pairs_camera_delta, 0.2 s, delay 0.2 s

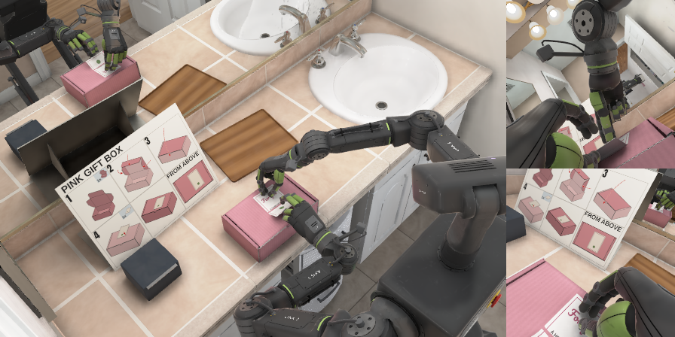R 43 68 1568, -15 84 53, -85 -38 36, 5, tips 15 37 124, 24 56 126, 6 58 126, -10 40 66, -21 39 60. L 100 113 1516, -53 -13 84, 41 83 39, 20, tips 11 -37 124, 25 -72 124, 10 -72 125, -10 -43 56, -21 -41 51. Base. Camera 1356, -6 -63 -77

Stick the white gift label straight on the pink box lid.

R: position x=+1 y=+1 z=+3 rotation rx=+0.0 ry=+0.3 rz=-0.2 grip=+3 thumb thumb_x=+0 thumb_y=+1 thumb_z=+0 middle middle_x=+0 middle_y=+6 middle_z=+2 ring ring_x=+0 ring_y=+0 ring_z=+0 little little_x=+0 little_y=+0 little_z=+0 | L: position x=+6 y=+4 z=-4 rotation rx=-0.1 ry=+0.0 rz=+0.0 grip=-2 thumb thumb_x=+3 thumb_y=-2 thumb_z=+0 index index_x=-3 index_y=-2 index_z=+2 middle middle_x=-3 middle_y=-2 middle_z=+1 ring ring_x=+0 ring_y=+0 ring_z=+0 little little_x=+0 little_y=+0 little_z=+0 | base forward=+0 left=+0 turn_left=+0.0
